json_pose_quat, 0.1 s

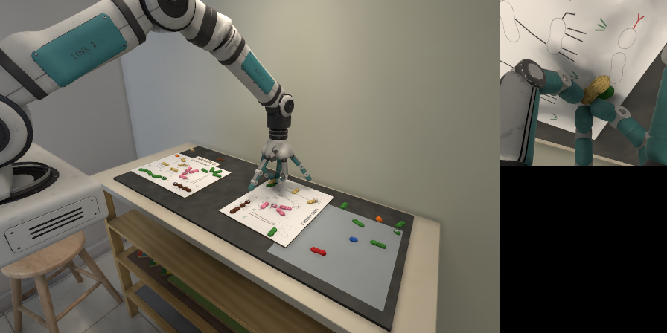R 668 -185 46, -4 -7 -100, 55 83 -8, 11, tips 0 -14 132, 105 -34 136, 9 12 133, -7 10 131, -104 -34 136. Base. Camera -5 -543 453, 74 52 -43, 58 -81 3
{"arm": {"position": [0.668, -0.185, 0.046], "rotation": [0.007, -0.286, -0.957, 0.038], "gripper": 0.011, "thumb": [0.000, -0.014, 0.132], "index": [0.105, -0.034, 0.136], "middle": [0.009, 0.012, 0.133], "ring": [-0.007, 0.010, 0.131], "little": [-0.104, -0.034, 0.136]}, "base": [0.000, 0.000, 0.000]}

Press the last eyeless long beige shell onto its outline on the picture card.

{"arm": {"position": [0.652, -0.220, 0.041], "rotation": [0.005, -0.163, -0.986, 0.044], "gripper": 0.008, "thumb": [0.000, -0.013, 0.131], "index": [0.104, -0.034, 0.136], "middle": [0.008, 0.010, 0.131], "little": [-0.104, -0.034, 0.137]}}
